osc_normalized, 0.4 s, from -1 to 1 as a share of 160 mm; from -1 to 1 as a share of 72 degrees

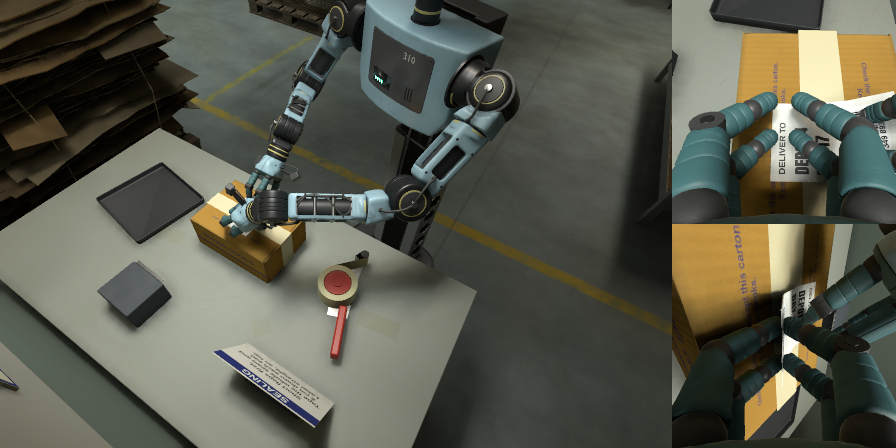R 505 -99 143, 72 25 -65, 61 21 76, 0, tips 18 -7 130, 19 6 130, -19 5 130, -19 -7 130. L 586 -81 142, 23 -67 -71, -95 -33 1, 10, tips 19 13 131, 19 -13 131, -19 -13 131, -19 12 130. Base. Camera 773 543 914, -41 -46 -79, -78 63 4

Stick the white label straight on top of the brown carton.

[-0.002, 0.002, 0.002, 0.000, 0.000, 0.000, 1.00, 0.006, 0.006, 0.000, 0.000, 0.008, 0.005, 0.000, 0.000, 0.000, 0.000, 0.000, 0.000, -0.002, 0.005, -0.003, 0.000, 0.000, 0.000, 0.81, 0.000, 0.000, 0.000, 0.000, 0.000, 0.000, 0.000, 0.000, 0.000, 0.000, 0.000, 0.000, 0.000, 0.000, 0.000]
